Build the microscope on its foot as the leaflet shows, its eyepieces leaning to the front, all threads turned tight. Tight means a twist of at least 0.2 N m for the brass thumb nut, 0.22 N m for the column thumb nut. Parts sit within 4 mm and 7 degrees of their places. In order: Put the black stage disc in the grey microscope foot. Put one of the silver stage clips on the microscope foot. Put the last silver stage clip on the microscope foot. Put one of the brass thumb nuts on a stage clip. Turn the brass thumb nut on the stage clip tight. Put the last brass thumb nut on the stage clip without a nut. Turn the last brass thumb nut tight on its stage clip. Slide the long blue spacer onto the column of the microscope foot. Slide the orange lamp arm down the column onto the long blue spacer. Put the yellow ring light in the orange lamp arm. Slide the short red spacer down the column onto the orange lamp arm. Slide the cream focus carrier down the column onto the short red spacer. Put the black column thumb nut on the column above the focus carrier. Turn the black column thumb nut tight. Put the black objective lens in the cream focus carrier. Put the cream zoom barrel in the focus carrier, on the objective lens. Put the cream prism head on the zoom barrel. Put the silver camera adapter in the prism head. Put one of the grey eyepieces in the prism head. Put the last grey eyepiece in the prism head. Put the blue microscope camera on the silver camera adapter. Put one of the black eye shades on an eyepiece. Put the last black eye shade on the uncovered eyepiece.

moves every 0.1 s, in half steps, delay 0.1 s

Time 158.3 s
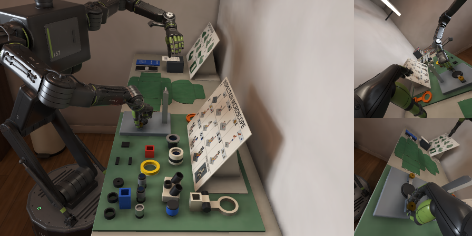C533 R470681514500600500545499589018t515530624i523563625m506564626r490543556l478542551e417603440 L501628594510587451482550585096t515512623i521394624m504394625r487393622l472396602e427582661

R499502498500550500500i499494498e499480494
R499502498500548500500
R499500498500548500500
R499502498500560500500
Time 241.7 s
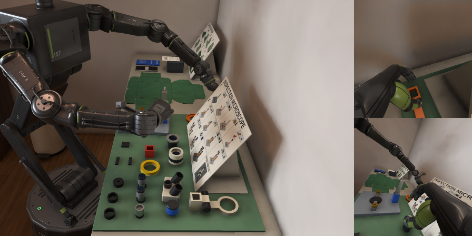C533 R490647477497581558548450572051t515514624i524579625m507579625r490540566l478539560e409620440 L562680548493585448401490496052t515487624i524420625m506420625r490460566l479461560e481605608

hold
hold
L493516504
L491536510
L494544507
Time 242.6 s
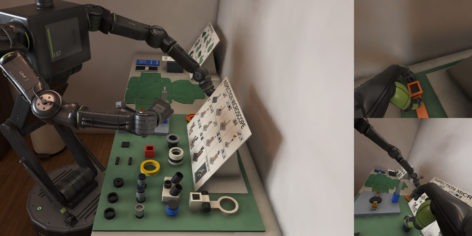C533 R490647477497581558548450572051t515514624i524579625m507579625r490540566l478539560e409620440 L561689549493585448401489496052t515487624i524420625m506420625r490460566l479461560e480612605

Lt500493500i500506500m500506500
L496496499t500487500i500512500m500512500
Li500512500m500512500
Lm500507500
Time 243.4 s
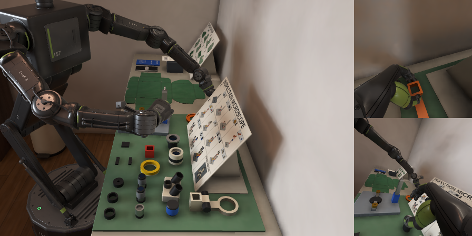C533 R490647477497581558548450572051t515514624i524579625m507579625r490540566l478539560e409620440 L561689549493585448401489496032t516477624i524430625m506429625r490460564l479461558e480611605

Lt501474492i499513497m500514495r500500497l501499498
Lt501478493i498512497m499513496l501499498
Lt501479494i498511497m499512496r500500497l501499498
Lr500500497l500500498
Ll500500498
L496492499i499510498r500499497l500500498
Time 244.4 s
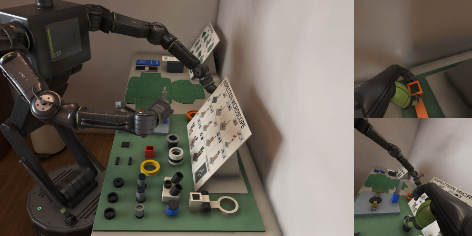C533 R488646474501582557550450571051t515514624i524579625m507579625r490540566l478539560e405621437 L559678549490585449401489502032t515477624i523430625m506429625r490459557l478459552e480606610

R437464436491530486500 L441410497500540500500t502474492i499513497m500514496r500499499l500499499e485466554
R424456423489534485500 L425402495500554500500t503471491i499514497m500515495r500498499e481472553
R417452417487534485500 L417400495500560500500t504469490i499515496m499516494e481476547
R418450419487534485500 L415400493500562500500e486478534
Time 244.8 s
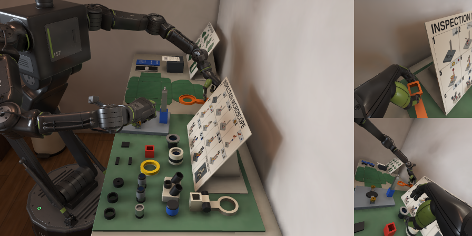C533 R472637457524586546561450561051t515514624i524579625m507579625r490540566l478539560e378622421 L543658549472586457409490539031t515477624i524431625m506430625r490457556l478458551e476598623

R422452422487532487500 L416402491500564500500i498514496e491476522
R428456428486528489500 L417402487500562502500
R445468444490522491500e414464480 L416408472500554502500
R463476463493516494500 L417414452500544502500
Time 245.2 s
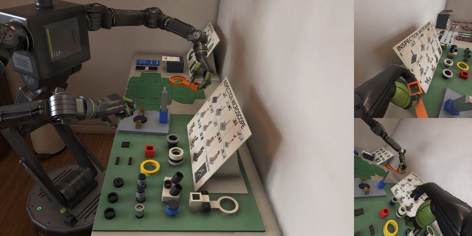C533 R460629443539587532569450553051t515514624i524579625m507579625r490540566l478539560e354615413 L525639545457586471432490573031t515477624i524431625m506430625r490457556l478458551e474593627

R480488481497508497500 L423430427500528502500
L431448406500514502500
R498500501500500500500 L439462393500502502500
L444468388500496500500e528478451
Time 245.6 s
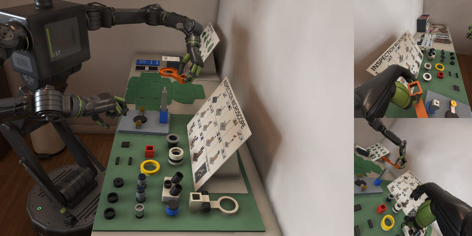C533 R458628442540587530570450552051t515514624i524579625m507579625r490540566l478539560e350613413 L511629524454585475439490578031t515477624i524431625m506430625r490457556l478458551e477590621

R498498501 L444470386500492500500
L444470388500492500500
L446472395498492501500
L452474405498492501500e521478429
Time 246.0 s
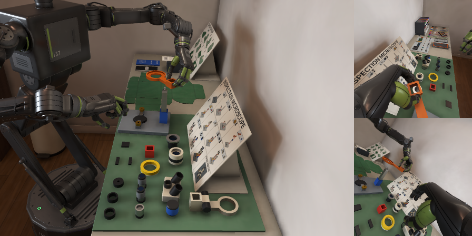C533 R458628442540587530570450552051t515514624i524579625m507579625r490540566l478539560e350613413 L501624503455585473435490575031t515477624i524431625m506430625r490457556l478458551e483585608

L463480428500494500500e514476442
L474484451500496500500
L487492478
L497494495
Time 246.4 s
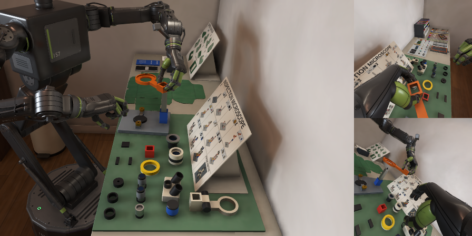C533 R458628441540587530570450551051t515514624i524579625m507579625r490540566l478539560e350613413 L495621491456585471432490573031t515477624i524431625m506430625r490457556l478458551e485581598

Lt505469489
L499498504
hold
hold
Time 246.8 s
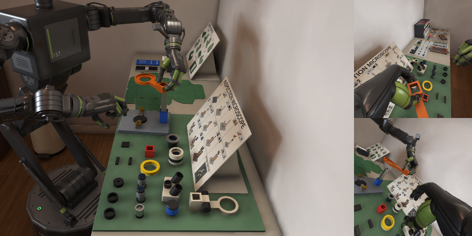C533 R458628442540587530570450552051t515514624i524579625m507579625r490540566l478539560e350613413 L495621491456585471433490573031t516476624i524431625m506430625r490457556l478458551e485581598

L499498504
R500498502 L501500506
hold
R499498504
hold
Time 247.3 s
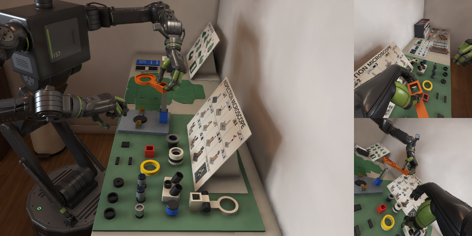C533 R458628442540587530570450552051t515514624i524579625m507579625r490540566l478539560e350613413 L495622492456585471433490573031t516476624i524431625m506430625r490457556l478458551e485582599

hold
B500499502
B501495508
B502489519
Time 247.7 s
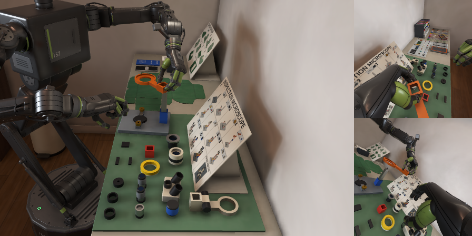C533 R459628442540587531569450552051t515514624i524579625m507579625r490540566l478539560e351613412 L496622492456585471432490573031t516476624i524431625m506430625r490457556l478458551e484582599

B502483532
B503477543
B505471552
B506467560
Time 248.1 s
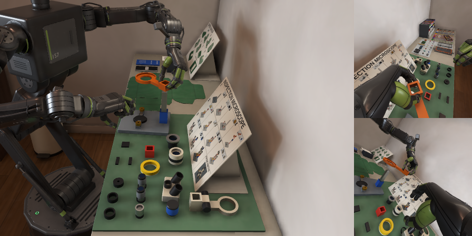C533 R467628444536587535562450560051t515514624i524579625m507579625r490540566l478539560e364613401 L498622499460585466424490564031t516476624i524431625m506430625r490457556l478458551e473582603

B507463567
B507460572
B508458576
R498498500 B508457579
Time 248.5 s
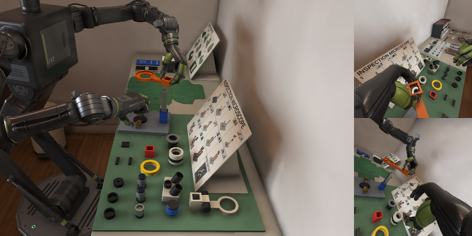C533 R481628450527587542548450572051t515514624i524579625m507579625r490540566l478539560e389613386 L499622509468585458412490546031t516476624i524431625m506430625r490457556l478458551e453582606

B509457579
B508458577
B508460574
B507463569
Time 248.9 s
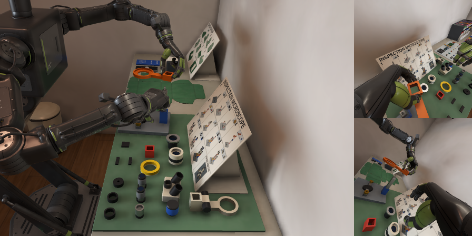C533 R493628458518587547532450580051t515514624i524579625m507579625r490540566l478539560e420613377 L499622520478585452404490527031t516476624i524431625m506430625r490457556l478458551e431582605

B507466563
B505470555
B504475545
B503481534
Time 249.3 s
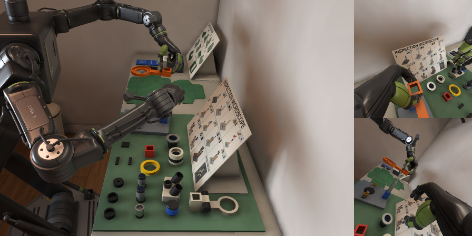C533 R503628467509587549517450585051t515514624i524579625m507579625r490540566l478539560e443613374 L497622529486585449401490509031t516476624i524431625m506430625r490457556l478458551e416582602

B502487523
B501494512
hold
hold
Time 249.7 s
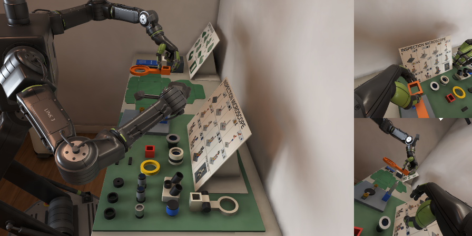C533 R505628471506587550512450586051t515514624i524579625m507579625r490540566l478539560e450613374 L496622532490585449401490503031t516476624i524431625m506430625r490457556l478458551e412582601

hold
hold
R499498498 L499502498
L502528500
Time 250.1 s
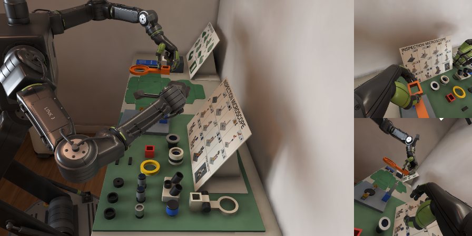C533 R505628471507587550512450586051t515514624i524579625m507579625r490540566l478539560e449613374 L495622533490585448401490504031t516476624i524431625m506430625r490457556l478458551e412582600

L503554503
L503560503t503469489i498515495m500515495
L500552502
L498530500
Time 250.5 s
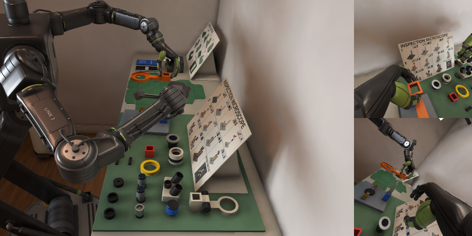C533 R505628471507587550512450586051t515514624i524579625m507579625r490540566l478539560e449613374 L497634533489585448401490504031t516476624i523431625m506430625r490457556l478458551e413588600

hold
hold
hold
hold
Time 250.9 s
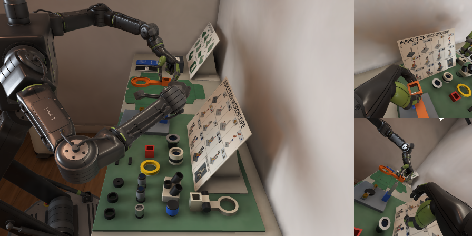C533 R505628471507587550512450586051t515514624i524579625m507579625r490540566l478539560e449613374 L497635533489585449401490504031t515476624i523431625m506430625r490457556l478458551e413588600

hold
R498498501 L496498501
L493502503500500502500
L493506504
L492508506501500502500
L493508504501500502500
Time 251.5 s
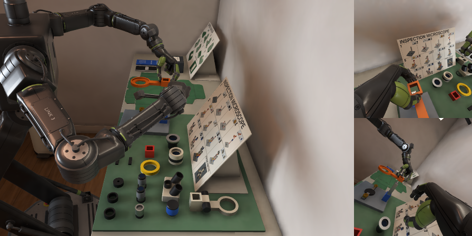C533 R505628471507587550512450586051t515514624i524579625m507579625r490540566l478539560e449613374 L496637533489585449401489504031t515476624i523431625m506430625r490457556l478458551e412589600

L495508503
L498508501
L498508501
L496508499
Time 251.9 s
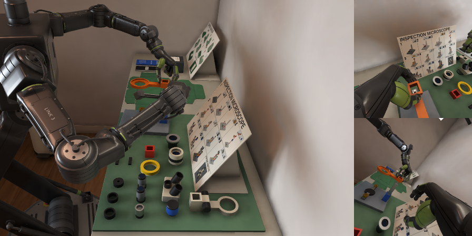C533 R505628471507587550512450586051t515514624i524579625m507579625r490540566l478539560e449613374 L495639534488585449401488503031t515476624i523431625m506430625r490457556l478458551e412590600

L496508499
L498508500
L498508501e505498497
L498508501
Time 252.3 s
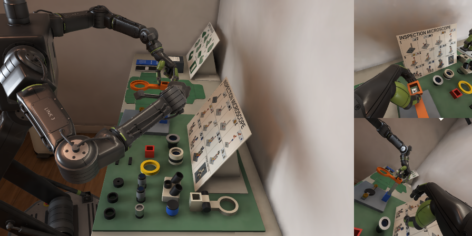C533 R505628471507587550512450586051t515514624i524579625m507579625r490540566l478539560e449613374 L495642534488585449401488504031t515476624i523431625m506430625r490457556l478458551e412591600

L498506501
L496508499
L496508499
L498508500
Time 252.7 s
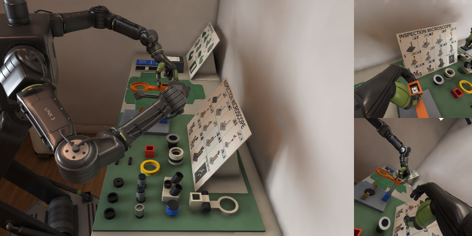C533 R505628471507587550512450586051t515514624i524579625m507579625r490540566l478539560e449613374 L495644534488585449401488503031t515476624i523431625m506430625r490457556l478458551e413591600

L498508501
L498506501
L498502501
hold
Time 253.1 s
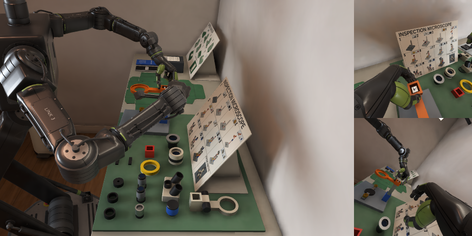C533 R505628471507587550512450586051t515514624i524579625m507579625r490540566l478539560e449613374 L495646534488585449401488504031t515476624i523431625m506430625r490457556l478458551e413592600

hold
L496500501
L496516501
L498532501
L498542500
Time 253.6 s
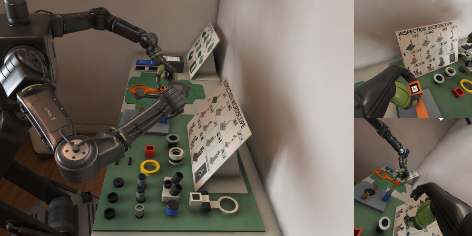C533 R505628471507587550512450586051t515514624i524579625m507579625r490540566l478539560e449613374 L495649534488585449401488504031t515476624i523431625m506430625r490457556l478458551e413594600

L498544501
L498544501
L498544501
L496542501
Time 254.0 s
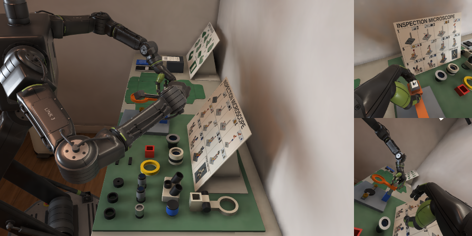C533 R505628471507587550512450586051t515514624i524579625m507579625r490540566l478539560e450613374 L495660534488585449401488504031t516476624i523431625m506430625r490457556l478458551e413599599

L498538500
L498530500
L498522501
L496516501
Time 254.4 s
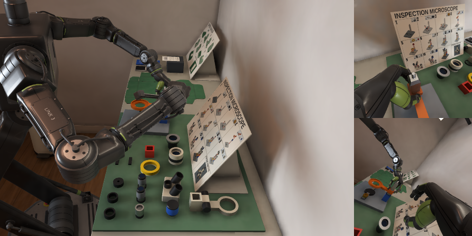C533 R505628471507587550512450586051t515514624i524579625m507579625r490540566l478539560e450613374 L495666534488585449401488504031t516476624i523431625m506430625r490457556l478458551e414603598

L496514501
hold
hold
L498498500
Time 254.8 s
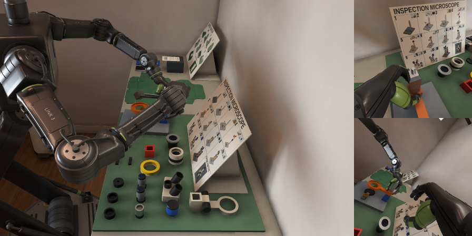C533 R505628471507587550512450586051t515514624i524579625m507579625r490540566l478539560e449613374 L495669534488585449401488504031t516476624i523431625m506429625r490457556l478458551e414604597

hold
R496502499498502500500t500494500i500506500m500506500 Lt502477493i499511497m500512496
R487520493491510502500t500482500i500518500m500518500 Lt500492498i500504499m500504499
R478544487483520504500t500482500i500516501m500518500 Lt500501500i500499500m500499500
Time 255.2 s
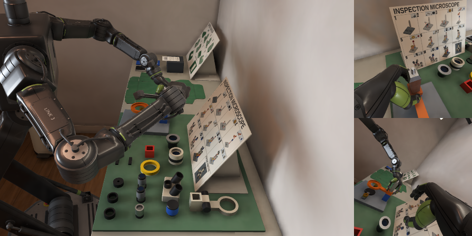C533 R504630470507588547515452587063t515508625i524586625m507586625r490540566l478539560e448612373 L495669534488585449401488503032t515477624i524430625m506429625r490457556l478458551e414604597

R468570480476528505500i500513500 Lt500503500i500497500m500497500
R461588474472534508500 Lt500504500i500495500m500495500
R457596472469536509500 Lt500510500i500489500m500490500r500502504l500502503
R457600472471536510500 Lt500508500i500492500m500492500r500501503l500501503
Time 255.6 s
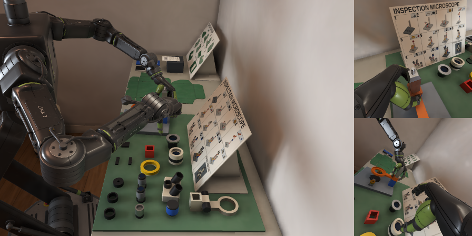C533 R497649464510596527538472588089t515495624i524598625m507598625r490540566l478539560e443608367 L495669534488585449401488503043t515482624i524424625m506424625r490458557l478458551e414604597

R458602470473536512500 Lt500505500i500496500m500496500r500502507l501502506
R460602468474536514500 L499494504m500501500l500501502
R463596473476534515500 L501476515t500499500r500500504l501502503
R468586478481528512500 L502456527m500501500r500500502l501501503
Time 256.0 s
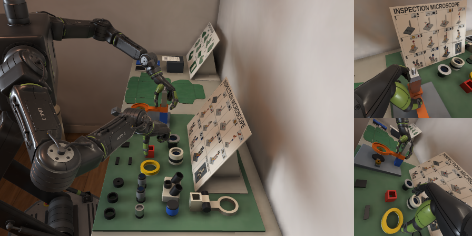C533 R488671457504600506562493579089t515495624i524599625m507598625r490540566l478539560e440613367 L495667535488585449401488503052t515487624i524420625m506420625r490459563l478461556e413604598

R481568485486518507500 L504444534500502498500r500500502
R489548493493508504500 L503440540503506497500
R497524497 L498436553508520492500r500500502l500500501
R498506500 L491436566513536487500
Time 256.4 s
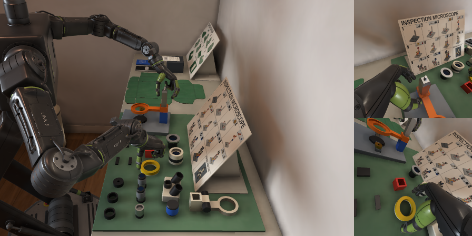C533 R485682455500600500568500573089t515495624i524599625m507598625r490540566l478539560e439618369 L496655544487587452401491510051t515486624i524420625m506420625r490459565l479461559e410599601

L486432577519548482500
L482430584521556478500
L479428590520560474500e489480510
L479428590517562471500e494478507
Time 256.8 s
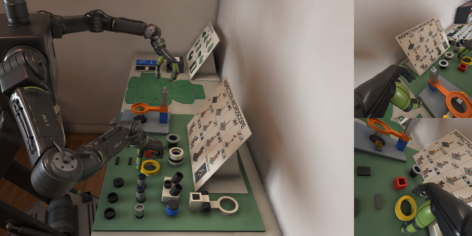C533 R485682455500600500568500573089t515495624i524599625m507598625r490540566l478539560e439618369 L493641562487595470411502546051t515486624i524420625m506420625r490459566l479461559e406596604

L479428590513562470500
L477430589511560470500
L478434585509556469500
L480440576508552473500
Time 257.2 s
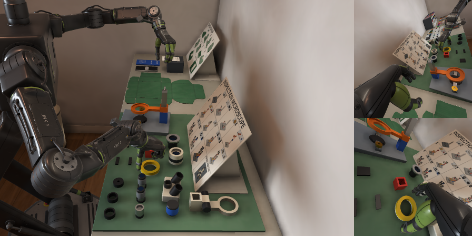C533 R485682455500600500568500573089t515495624i524599625m507598625r490540566l478539560e439618369 L489626582499598481442515580051t515486624i524420625m506420625r490459566l479461559e406592604

L484454558507542479500
L489468539503528486500
L495484519502514492500
L497494505
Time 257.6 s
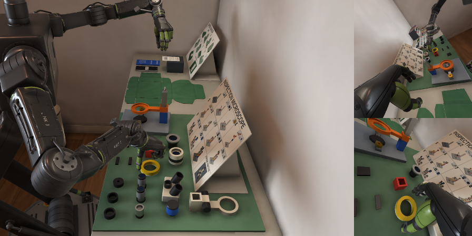C533 R485682455500600500568500573089t515495624i524599625m507598625r490540566l478539560e439618369 L488619592507598483463518591051t515486624i524420625m506420625r490459566l479461559e410589602

hold
hold
R500514502500502498500
R501530502
